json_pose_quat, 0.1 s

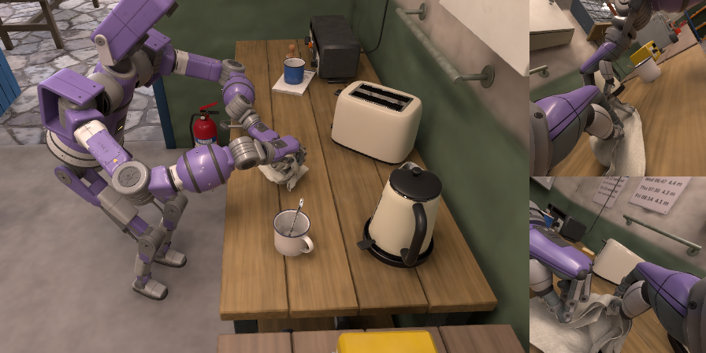R 682 -31 945, 25 40 -88, 54 70 47, 0, tips 17 43 122, 21 59 125, 4 57 124, -12 53 122. L 612 -10 896, 41 -23 -88, -76 44 -47, 0, tips 12 -42 124, 17 -50 125, 7 -44 68, -10 -40 60. Camera 905 -933 1691, -25 71 -66, 95 32 -2
{"right": {"position": [0.682, -0.031, 0.945], "rotation": [0.055, 0.308, 0.920, 0.236], "gripper": 0.000, "thumb": [0.017, 0.043, 0.122], "index": [0.021, 0.059, 0.125], "middle": [0.004, 0.057, 0.124], "ring": [-0.012, 0.053, 0.122]}, "left": {"position": [0.612, -0.010, 0.896], "rotation": [0.123, -0.484, 0.841, -0.209], "gripper": 0.000, "thumb": [0.012, -0.042, 0.124], "index": [0.017, -0.050, 0.125], "middle": [0.007, -0.044, 0.068], "ring": [-0.010, -0.040, 0.060]}}

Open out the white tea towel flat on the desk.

{"right": {"thumb": [0.018, 0.056, 0.117], "index": [0.020, 0.047, 0.121], "middle": [0.004, 0.053, 0.122], "ring": [-0.012, 0.054, 0.122]}, "left": {"position": [0.616, -0.011, 0.896], "thumb": [0.017, -0.063, 0.116], "index": [0.021, -0.030, 0.116], "middle": [0.007, -0.044, 0.065], "ring": [-0.010, -0.041, 0.057]}}
